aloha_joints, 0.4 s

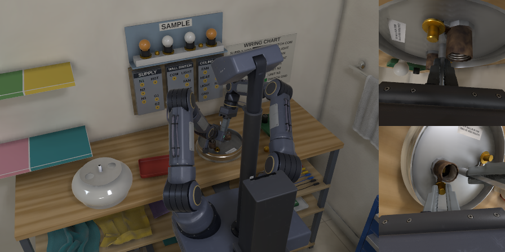R joints 13 57 18 60 -16 79 -29, 569 -189 917, -23 33 -91, -52 75 41, 14. L joints -35 54 -7 102 -29 -11 7, 515 -144 922, 47 -56 -68, 77 64 0, 7. Torso joints 532. Base. Camera -820 460 2042, 77 -26 -58, -34 -94 -3
[-0.616, 0.943, -0.118, 1.772, -0.498, -0.187, 0.123, 0.06, 0.230, 0.991, 0.318, 1.041, -0.274, 1.381, -0.499, 0.13, 0.532, 0.000, 0.000, 0.000]

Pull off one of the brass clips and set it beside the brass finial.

[-0.615, 0.972, -0.122, 1.755, -0.498, -0.174, 0.123, 0.00, 0.228, 0.998, 0.327, 1.031, -0.257, 1.405, -0.501, 0.00, 0.531, 0.000, 0.000, 0.001]
